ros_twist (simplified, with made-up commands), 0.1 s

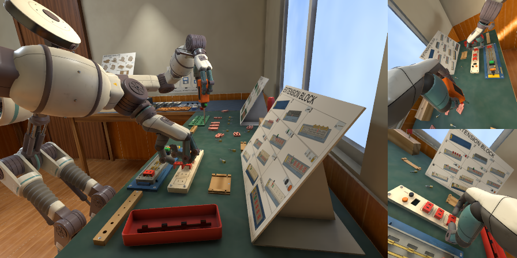R 735 -118 52, 4 0 -100, 99 9 4, 12, tips 25 34 134, 26 78 136, 9 54 82. L 703 288 241, -1 0 -100, -64 77 1, 36, tips 21 -29 153, 30 -85 154, 6 -86 154. Base. Camera 975 -629 329, -32 90 -28, 95 32 -6

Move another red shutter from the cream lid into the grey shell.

right_twist: {linear: {x: -0.181, y: 0.012, z: 0.004}, angular: {x: 0.00, y: 0.00, z: -0.05}}
right_gripper: {position: 0.000}
right_thumb: {thumb_x: 0.000, thumb_y: 0.000, thumb_z: 0.000}
right_index: {index_x: 0.000, index_y: 0.000, index_z: 0.000}
right_middle: {middle_x: 0.000, middle_y: 0.006, middle_z: -0.015}
left_twist: {linear: {x: 0.000, y: 0.000, z: 0.000}, angular: {x: 0.00, y: 0.00, z: 0.00}}
left_gripper: {position: 0.021}
left_thumb: {thumb_x: 0.000, thumb_y: 0.000, thumb_z: 0.000}
left_index: {index_x: 0.000, index_y: 0.000, index_z: 0.000}
left_middle: {middle_x: 0.000, middle_y: 0.000, middle_z: 0.000}
cmd_vel: {linear: {x: 0.000, y: 0.000}, angular: {z: 0.00}}
